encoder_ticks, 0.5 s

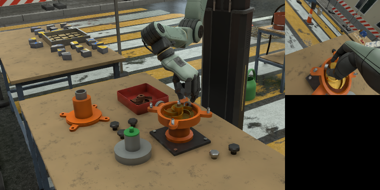R joints -11 25 82 38 -101 -71, 577 225 934, -5 0 -100, -4 100 0, 16, tips 20 32 148, 20 81 150, 8 53 90, -13 49 80. Torso joints 734. Base. Camera 1483 853 1440, -66 -62 -41, -67 74 -5
1923,2333,2984,2478,899,1241,16,20,32,148,20,81,150,8,53,90,-13,49,80,734,0,0,2048

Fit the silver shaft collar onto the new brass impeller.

1922,2325,2974,2476,914,1230,16,20,32,149,20,80,150,8,53,90,-13,49,80,734,0,0,2048
